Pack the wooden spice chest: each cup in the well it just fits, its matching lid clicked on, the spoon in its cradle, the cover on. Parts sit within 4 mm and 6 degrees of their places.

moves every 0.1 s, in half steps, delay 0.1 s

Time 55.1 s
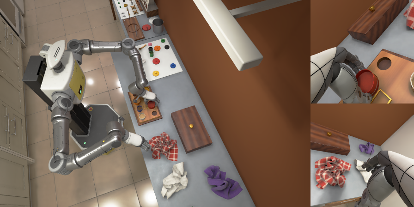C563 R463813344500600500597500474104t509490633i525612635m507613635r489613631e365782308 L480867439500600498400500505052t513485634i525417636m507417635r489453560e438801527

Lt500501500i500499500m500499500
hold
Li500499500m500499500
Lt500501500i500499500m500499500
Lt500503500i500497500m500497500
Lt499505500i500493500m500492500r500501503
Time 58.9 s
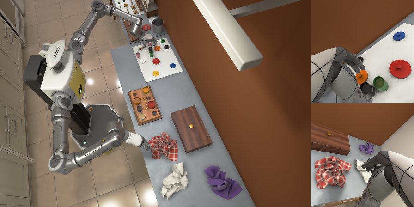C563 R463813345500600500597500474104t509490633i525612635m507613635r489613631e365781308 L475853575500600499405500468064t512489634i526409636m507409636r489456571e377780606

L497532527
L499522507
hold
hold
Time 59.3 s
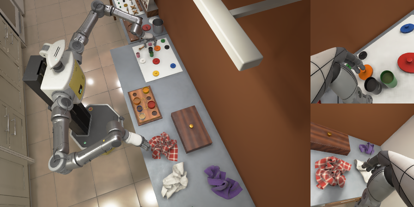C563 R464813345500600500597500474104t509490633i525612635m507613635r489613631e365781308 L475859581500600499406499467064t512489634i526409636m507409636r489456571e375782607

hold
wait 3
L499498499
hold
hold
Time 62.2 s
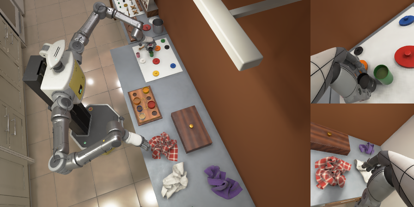C563 R463813345500600500597500474104t509490633i525612635m507613635r489613631e365781308 L475868580500600500406500466034t514475634i526425635m507425635r489456571e378785607

L499474499t501485497i499508499m499508498r500500497
L498450496500502500500t501486497r500500497
L497430476500504500500t501486497r500500497
L501426452500504500500t501486497i499508498r500499497
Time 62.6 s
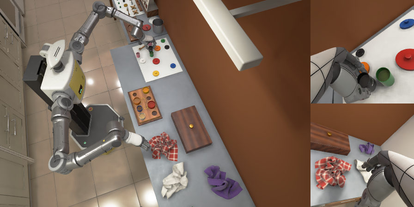C563 R464813345500600500597500474104t509490633i525612635m507613635r489613631e365781308 L475863580500600500406500466033t515474634i526425636m506425635r489456566e376783607

L502448423499506501500t501486497r500499497
L505478402497508500500t501486497r500499497
L506494392497508500500t501485497r500499497
L505496391497508500500t500485496
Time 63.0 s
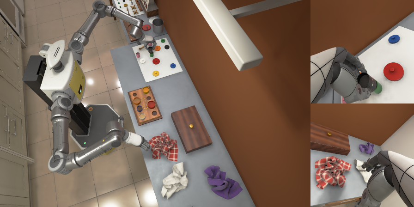C563 R463813344500600500597500474104t509490633i525612635m507613635r489613631e365781308 L476852564500600499404500471032t515474634i525425635m506426635r489455563e381781605

L503496392497508500500t500485496r500499499
L502498394497508500500t500485496r500499499e562508464
L503498395496508499500t500485497
L503498392496508499500t500485497
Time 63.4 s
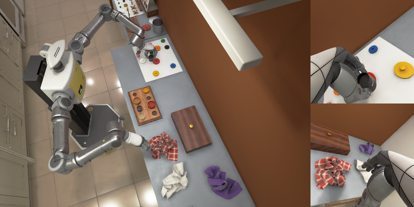C563 R463813344500600500597500474104t509490633i525612635m507613635r489613631e365781308 L478852541500600497403499476032t515474634i525426635m506426635r489454560e393783598

L503498392497508500500t500485497
L505498394497508500500t500485497
L505500394496508499500t500485496
L503498395496508499500t500485496
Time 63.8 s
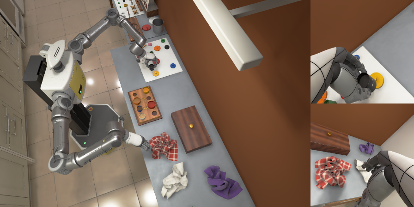C563 R463813344500600500597500474104t509490633i525612635m507613635r489613631e365781308 L479852517500600495402499482033t514474634i525426635m506426635r489454560e407786588

L502498397497508500500t500485496
L502498394496508499500t500485497
L503498392496508499500t500485497
L503498395496506499500t500485497
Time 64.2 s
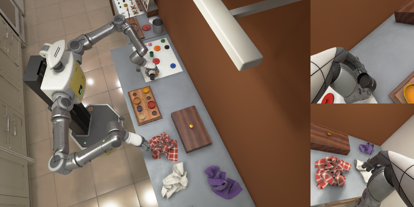C563 R463813344500600500597500474104t509490633i525612635m507613635r489613631e365781308 L481852493500600492401499488032t515474634i525426635m506426635r489454560e420790574

L503498395497508497500t499485497
L503498395497508497500t499485497
L503498395496508499500t499485496
L503498395496508499500t499485496
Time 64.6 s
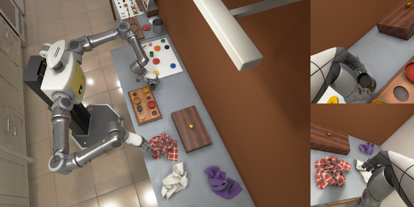C563 R463813344500600500597500474104t509490633i525612635m507613635r489613631e365781308 L482852472500600490400499493033t514474634i525426635m506426635r489454560e430792556

L502498397496508499500t499485496
L502496397496508499500t499485497
L503496395497508497500t499485497
L504500398497506497500t499485497
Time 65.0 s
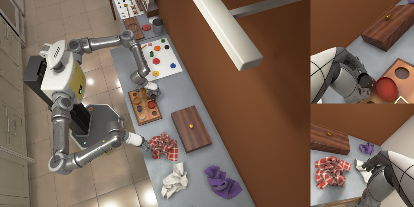C563 R463813344500600500597500474104t509490633i525612635m507613635r489613631e365781308 L484852445499599488400499500033t514474634i525426635m506426635r489454560e437793536

L504514409496506499500t499485496
L502526426496506499500t499485496m501506498
L501536457497504497500t499485496
L501538484t499485496
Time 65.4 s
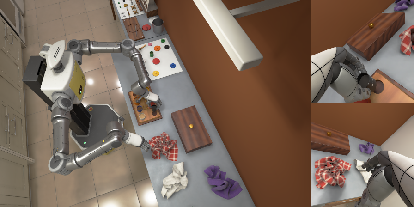C563 R463813344500600500597500474104t509490633i525612635m507613635r489613631e365781308 L485856424498599487400499504033t514474634i525426635m506426635r489454560e438796518

L500524500t499485497
L497506503t499485497
Lt499485497
Lt499485496
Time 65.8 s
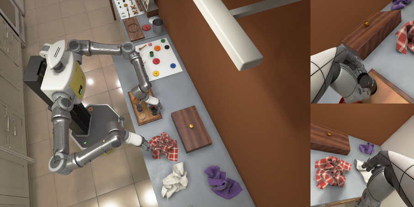C563 R463813344500600500597500474104t509490633i525612635m507613635r489613631e365781308 L485861422499599486400500505033t514474634i526426635m507426635r489454560e438799515

Lt499485496m499507498
Lt499485496
L499498504t498485497
L497498506t498485497
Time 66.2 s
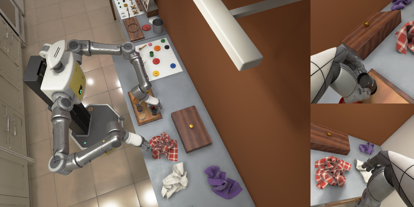C563 R463813344500600500597500474104t509490633i525612635m507613635r489613631e365781308 L485861422499599486400500505033t515474634i526426635m507426635r489454560e438799515

Lt498485497
Lt498485496
Lt498485496
Lt498485496
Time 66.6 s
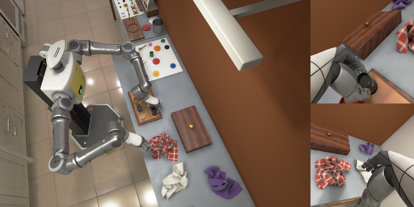C563 R463813344500600500597500474104t509490633i525612635m507613635r489613631e365781308 L485861423499599486400500505033t514474634i525426635m507426635r489454560e438799516

L499500501t498485497
L497506503t498485497
L496510502t498485497
L497508503t498485496
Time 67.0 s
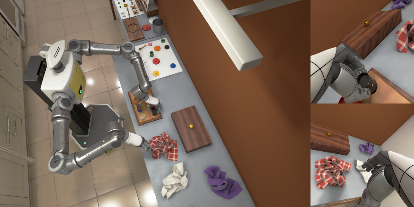C563 R463813344500600500597500474104t509490633i525612635m507613635r489613631e365781308 L485862423499599486400500505033t514474634i525426635m507426635r489454560e438799516

L499504504t498485496
L499502507t498485496
L497502503506500500500t498485496
L497506497513500498500t498485497
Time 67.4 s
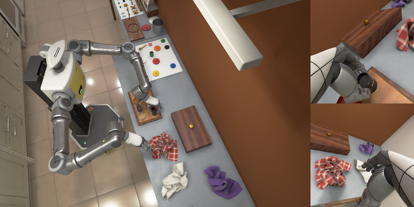C563 R463813344500600500597500474104t509490633i525612635m507613635r489613631e365781308 L485864423499599486400500505033t514474634i525426635m507426635r489454560e438800516

L498508493517500499500t498485497
L497510492517500499500t498485497
L497508494513500498500t498485496
L497506500507500498500t498485496
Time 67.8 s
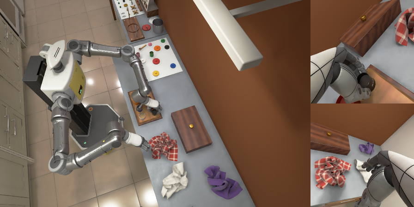C563 R463813344500600500597500474104t509490633i525612635m507613635r489613631e365781308 L485866422499600498400499505033t514474634i525426635m507426635r489454560e438799509

Lt498485496
Lt498485496
L497498500t497485496
Lt497485497
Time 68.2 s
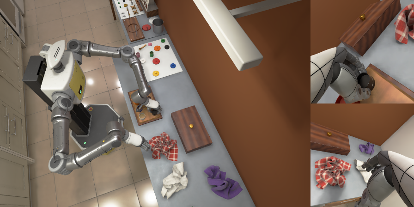C563 R463813344500600500597500474104t509490633i525612635m507613635r489613631e365781308 L485867422500600500400500505032t515474634i525426635m507426635r489454560e438799507

Lt497485497
Lt497485497
Lt498489498i499505499m500505499
L497498503500498500500t499496499i500502499m500502499
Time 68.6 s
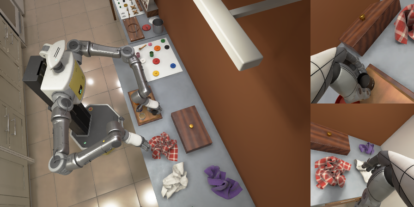C563 R463813344500600500597500474104t509490633i525612635m507613635r489613631e365781308 L485867422500600500400500505033t514475634i525426635m507426635r489454560e438799507

Lt500500499i500499500m500499500
Lt500501500
Li500499500m500499500
Lt500501500i500499500m500499500
Lt500502500i500497500m500497500
Lt499504500i500496500m500496500
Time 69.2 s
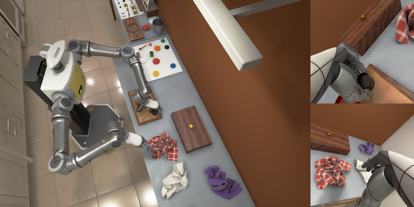C563 R463813344500600500597500474104t509490633i525612635m507613635r489613631e365781308 L485867422500600500400500504037t514477634i526424635m507424635r489454560e438799507

Lt500503500r500501501
Lt500501500i500498500m500497500r500502505
L499494501r500501507
L499474501m500499500r500500507e500498497
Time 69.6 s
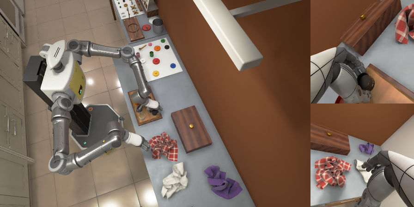C563 R463813344500600500597500474104t509490633i525612635m507613635r489613631e365781308 L485867422500600500400500504044t514480634i526420635m507420635r489455563e438799507

L497452506r500501506
L497436527r500501504
L495430553r500501503
L493450580499498501500
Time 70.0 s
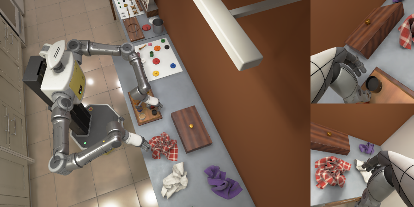C563 R463813344500600500597500474104t509490633i525612635m507613635r489613631e365781308 L485856425500600500400500504044t514479634i526420635m507419635r489456570e438795510

L493476599499494501500
L495492609501494501500
L495500609501494501500
L493500609501494501500e485504591
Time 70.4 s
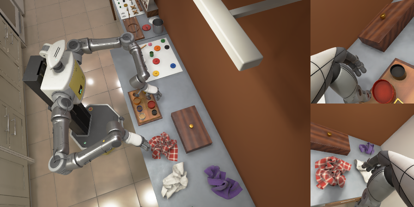C563 R463813344500600500597500474104t509490633i525612635m507613635r489613631e365781308 L484852446500600500400500501044t514479634i526420635m507419635r489456571e438789529

L493500609501494501500
L494500611501494501500
L494498611501494501500
L493500609500494503500
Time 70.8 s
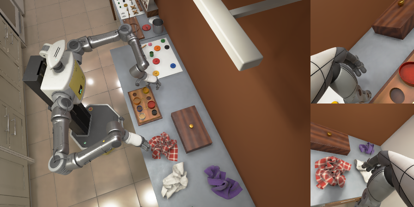C563 R463813344500600500597500474104t509490633i525612635m507613635r489613631e365781308 L483852470501600500400501496044t514479634i526420635m507419635r489456571e433789550

L492500607500494503500
L493500609500494500500
L494498608500496500500
L494498608501494501500
